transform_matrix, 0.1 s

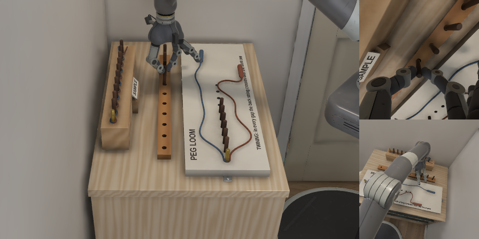R 679 298 891, 0 0 -100, -23 -97 0, 6, tips 0 -16 175, 30 117 164, 0 13 178, -30 117 163. Base. Camera -327 1425 1862, 50 -60 -62, -76 -65 2
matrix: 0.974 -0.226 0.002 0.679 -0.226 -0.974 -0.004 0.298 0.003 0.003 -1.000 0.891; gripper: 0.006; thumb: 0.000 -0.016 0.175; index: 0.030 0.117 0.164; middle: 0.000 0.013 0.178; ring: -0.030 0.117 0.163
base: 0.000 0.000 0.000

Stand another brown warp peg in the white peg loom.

matrix: 0.974 -0.226 0.002 0.677 -0.226 -0.974 -0.004 0.298 0.003 0.004 -1.000 0.911; gripper: 0.000; thumb: 0.000 -0.001 0.170; index: 0.030 0.109 0.169; middle: 0.000 -0.010 0.167; ring: -0.030 0.109 0.169
